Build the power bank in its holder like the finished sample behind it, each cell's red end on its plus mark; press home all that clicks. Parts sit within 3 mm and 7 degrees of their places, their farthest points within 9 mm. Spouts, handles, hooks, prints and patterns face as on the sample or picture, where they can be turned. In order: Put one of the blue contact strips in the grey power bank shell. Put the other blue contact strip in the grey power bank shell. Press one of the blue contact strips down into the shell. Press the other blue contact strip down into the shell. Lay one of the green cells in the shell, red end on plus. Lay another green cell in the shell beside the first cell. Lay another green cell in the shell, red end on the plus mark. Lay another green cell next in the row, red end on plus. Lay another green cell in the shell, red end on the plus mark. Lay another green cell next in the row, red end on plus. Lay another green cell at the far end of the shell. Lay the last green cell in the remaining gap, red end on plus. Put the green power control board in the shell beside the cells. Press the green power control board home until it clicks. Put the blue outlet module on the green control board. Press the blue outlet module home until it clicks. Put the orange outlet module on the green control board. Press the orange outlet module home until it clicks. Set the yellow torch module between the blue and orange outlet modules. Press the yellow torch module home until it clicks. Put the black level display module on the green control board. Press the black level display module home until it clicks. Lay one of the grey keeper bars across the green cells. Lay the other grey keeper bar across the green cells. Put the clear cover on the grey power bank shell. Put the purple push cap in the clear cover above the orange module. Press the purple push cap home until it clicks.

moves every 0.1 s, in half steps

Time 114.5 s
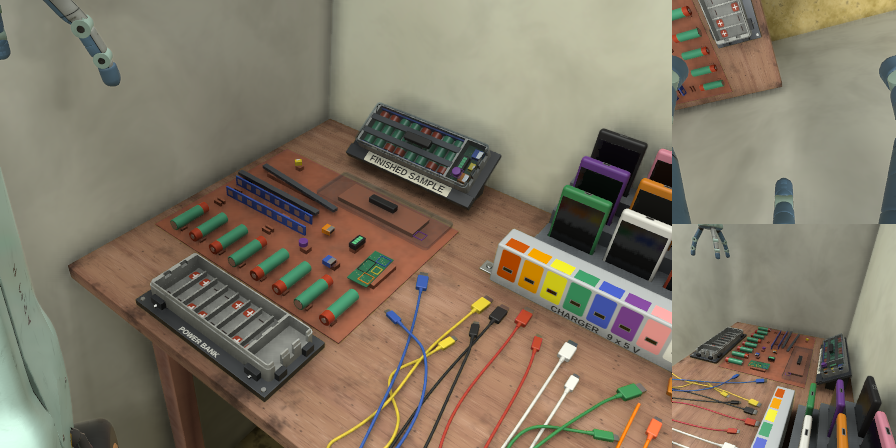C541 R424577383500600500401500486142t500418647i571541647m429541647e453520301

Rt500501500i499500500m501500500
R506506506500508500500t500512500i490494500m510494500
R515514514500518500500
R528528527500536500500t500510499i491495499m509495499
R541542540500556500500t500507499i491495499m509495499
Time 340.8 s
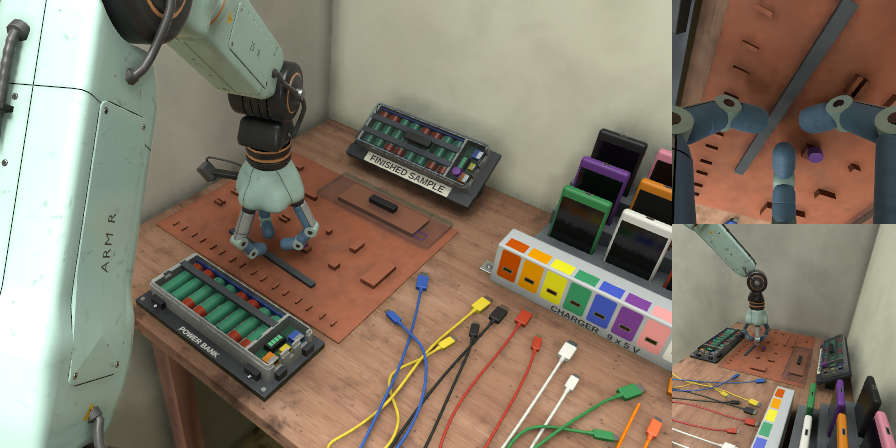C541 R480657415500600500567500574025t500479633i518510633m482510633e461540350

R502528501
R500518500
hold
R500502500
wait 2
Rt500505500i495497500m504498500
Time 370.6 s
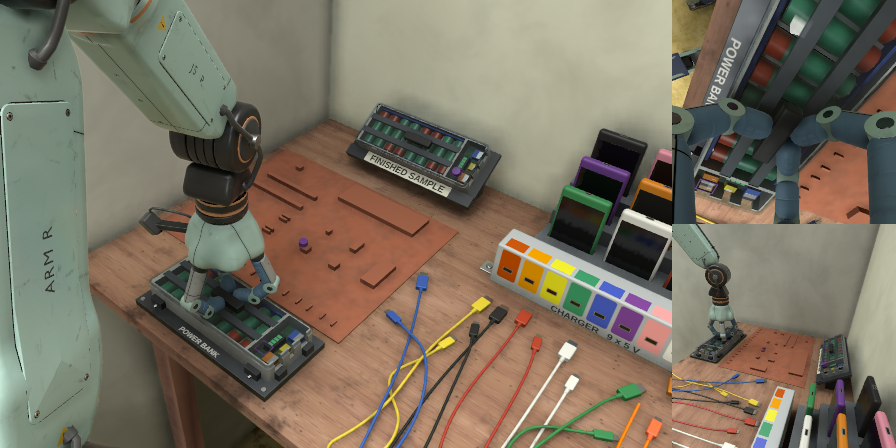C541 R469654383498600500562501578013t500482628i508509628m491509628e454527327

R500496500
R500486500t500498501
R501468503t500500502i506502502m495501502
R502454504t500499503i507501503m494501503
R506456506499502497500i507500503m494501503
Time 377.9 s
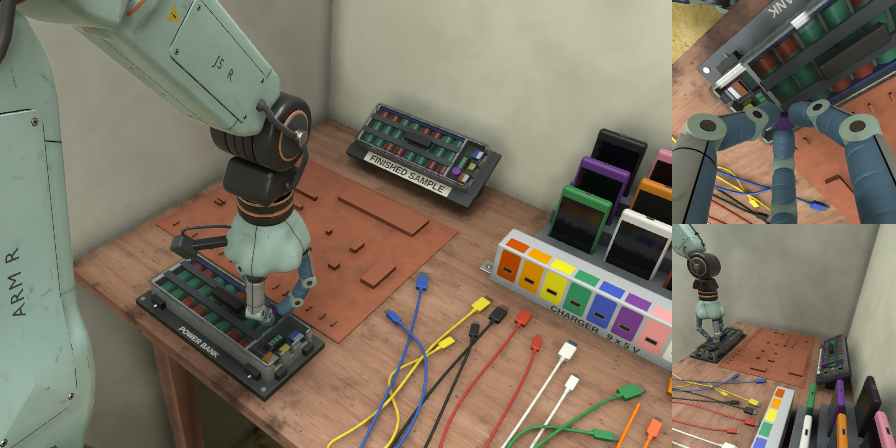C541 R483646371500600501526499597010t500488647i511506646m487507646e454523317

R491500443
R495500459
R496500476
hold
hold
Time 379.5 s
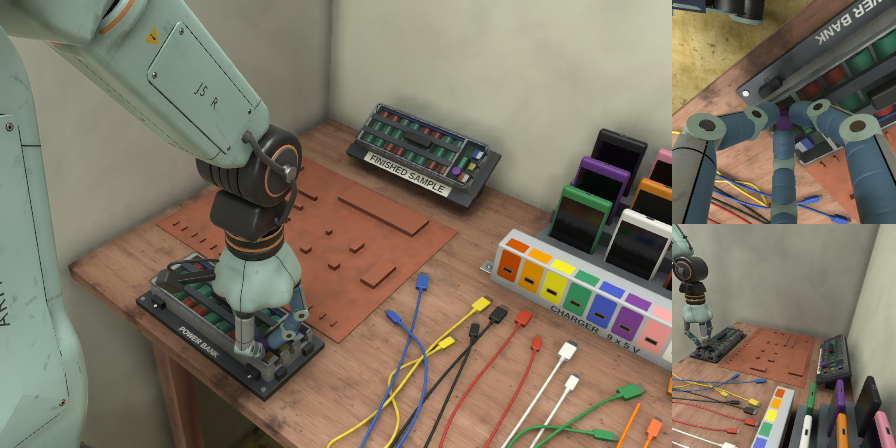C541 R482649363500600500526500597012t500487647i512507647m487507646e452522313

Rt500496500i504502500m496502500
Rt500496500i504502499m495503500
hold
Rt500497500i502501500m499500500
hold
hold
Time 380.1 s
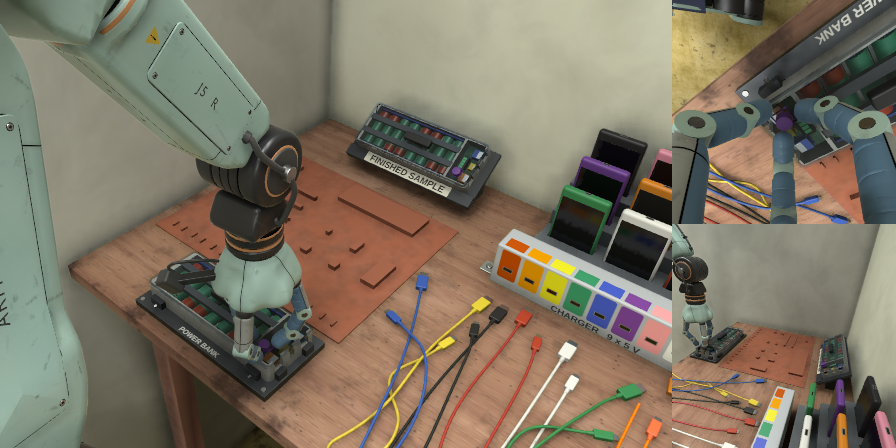C541 R482649363500600500526500597022t500481647i516509646m483509647e452522313

Ri501501500m501500501
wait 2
R501486503
R501474506
R506480518
R510496530
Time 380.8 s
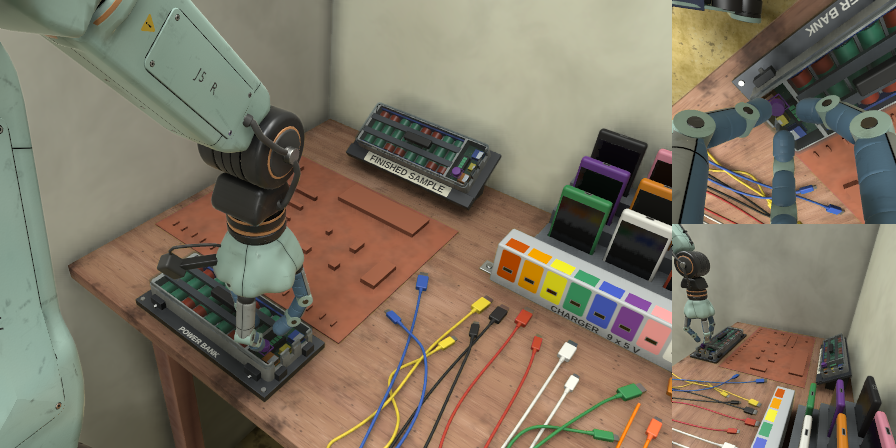C541 R483645366500600500525500597022t500481647i517510646m484509647e451521311

R509510524
R504518509
R500520500
R500520500
R501526503
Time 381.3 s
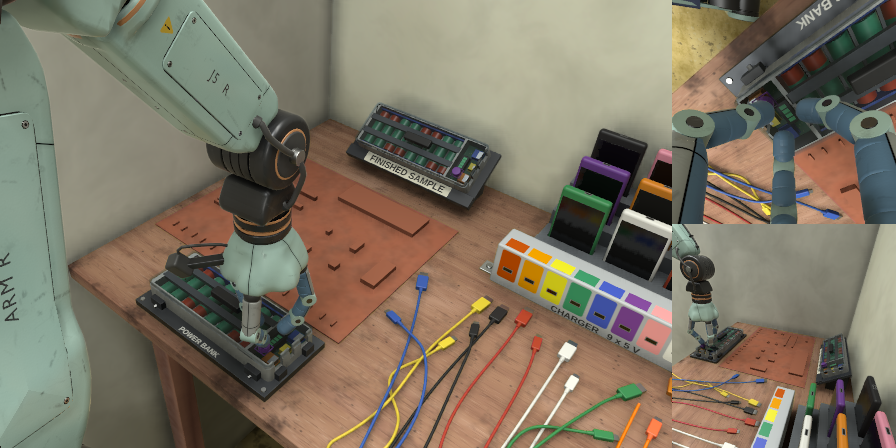C541 R483648367500600499525501597020t500483644i517510646m484509647e453523316

R502530504
R501530503t500496503
R501528503t500495505
R501528503t500494506
Rt500492507
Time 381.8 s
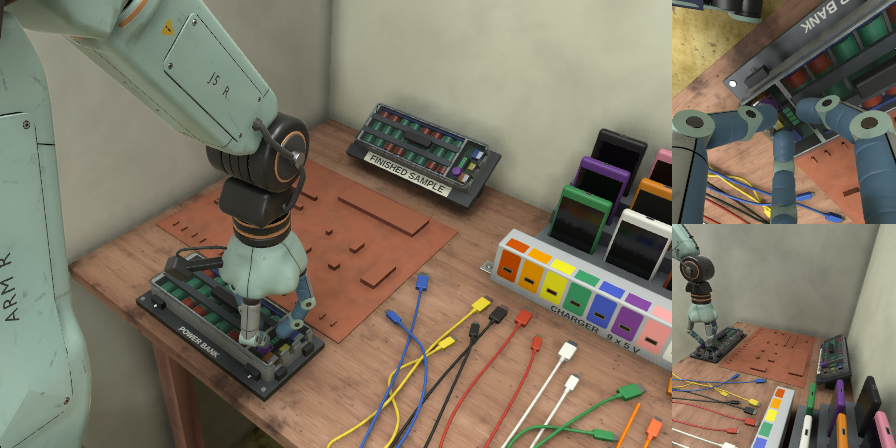C541 R483648366500600498525502597018t500486643i517510646m484509647e453523316

Rt500491507
Rt500489508
R501528506t500488508
R503520507t500487508
R502514508t500486507
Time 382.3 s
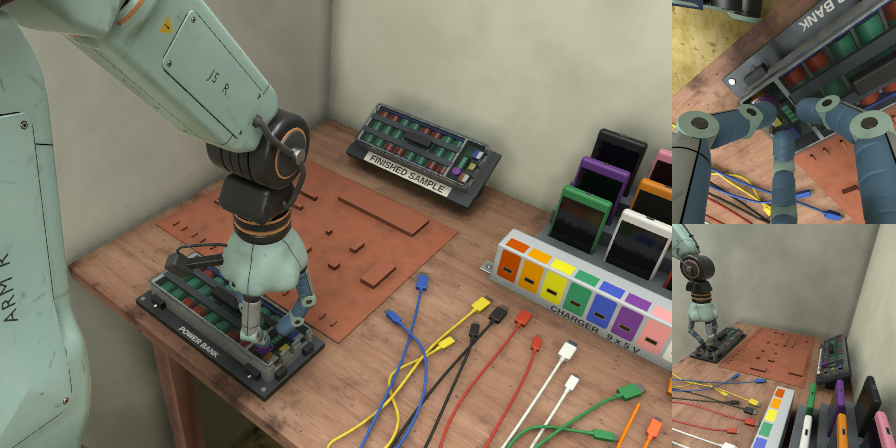C541 R483647367500600498526502597020t500484646i517510646m484509647e453523316

R501506506t500486506
R501496503t500487505
R493480503503502499500
R484464507503508499500t500493502
R462460523502516501500t500506497
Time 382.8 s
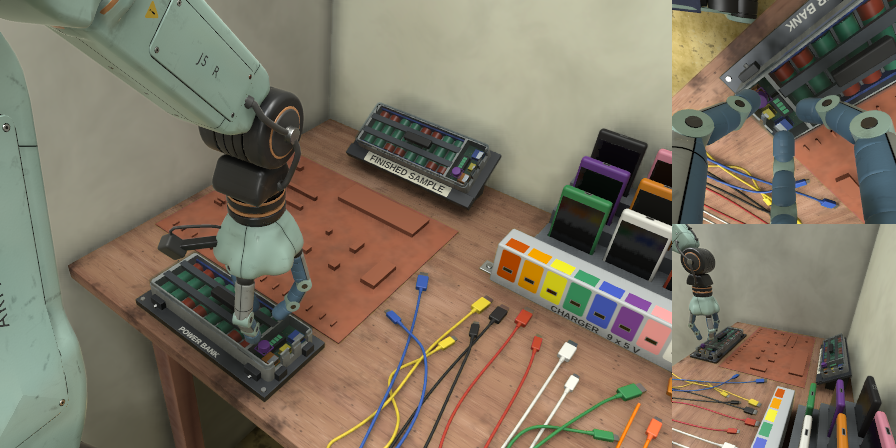C541 R482643368500600500528500596029t500471652i517510646m484509647e451522312

R439466537500526500500t500509495
R424476547500532500500t500509496
R420482549502534501500
R426486543502532501500
R434488539501528503500
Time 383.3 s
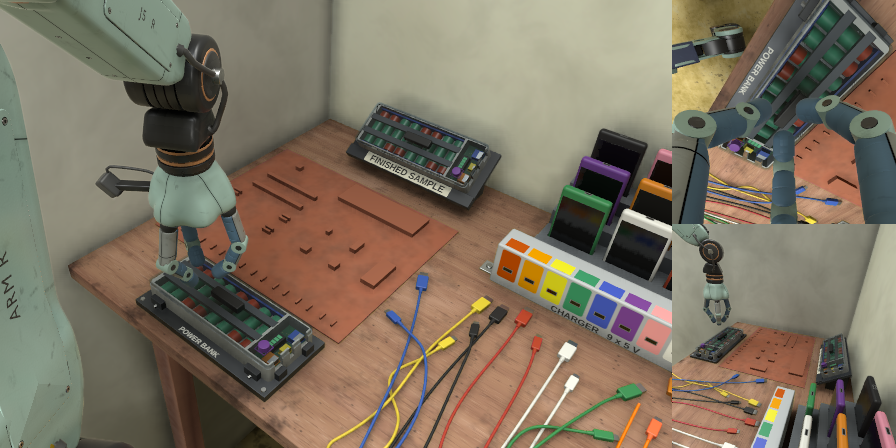C541 R463636380501600500553500585022t500481647i517510646m484509647e450521311

R450490530501522503500
R470494519499514502500
R486498508
R496500502502502501500
hold
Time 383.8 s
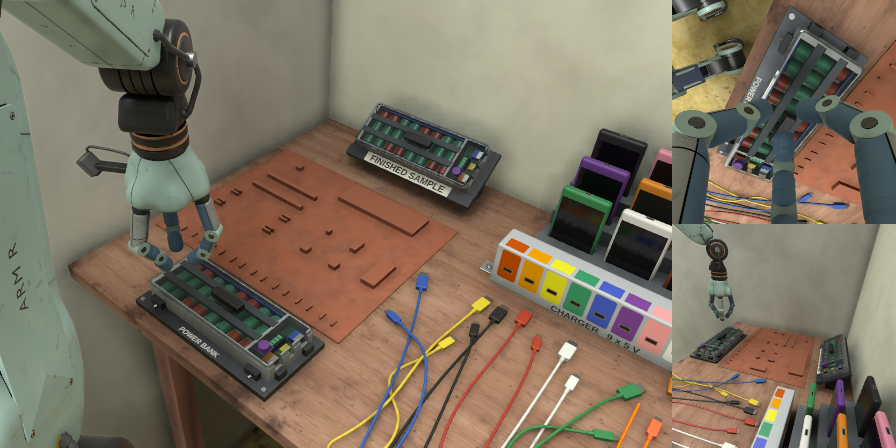C541 R455635384500600500563501578022t500481647i517510646m484509647e450522314

hold
hold
hold
hold
hold
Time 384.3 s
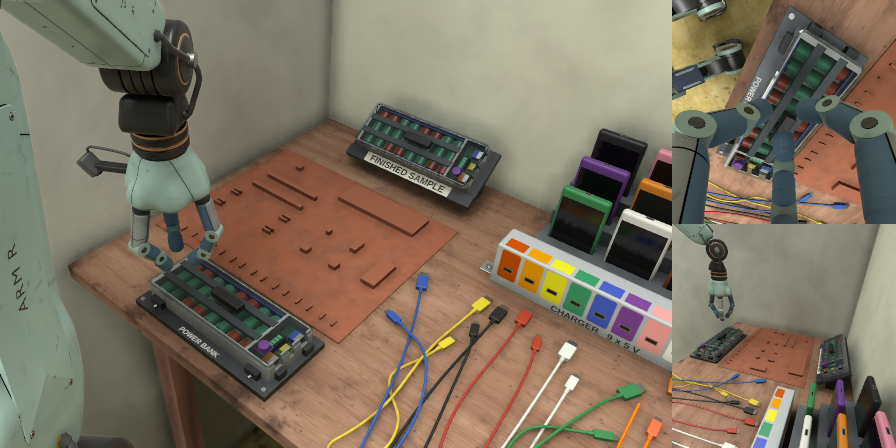C541 R455635384499600500563500578022t500481647i517510646m484509647e450522313

hold
hold
hold
hold
hold
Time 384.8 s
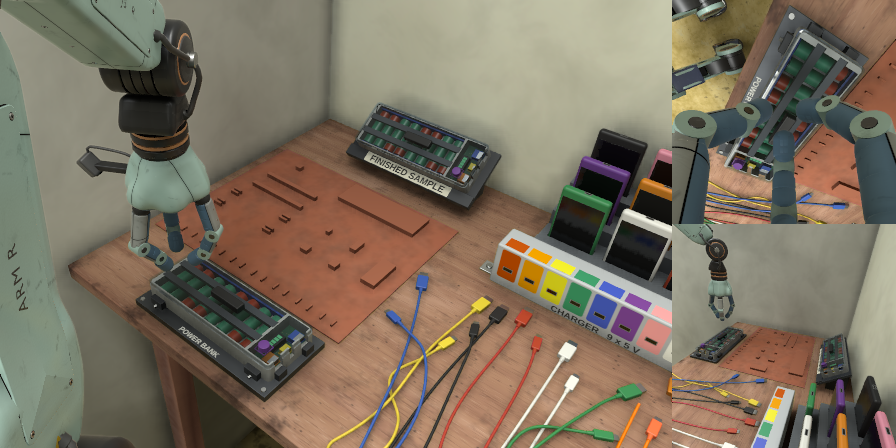C541 R455635384499600500563500578022t500481647i517510646m484509647e450522313

done
